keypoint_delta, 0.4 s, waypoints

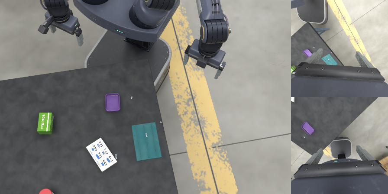R -263 1133 761, 0 100 0, -88 0 47, 110. L 231 1104 616, 0 100 0, 88 0 -47, 110. Camera 1383, 3 91 41, 100 -3 0

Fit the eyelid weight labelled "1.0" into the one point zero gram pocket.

R500500500 L493506498470500528536500481
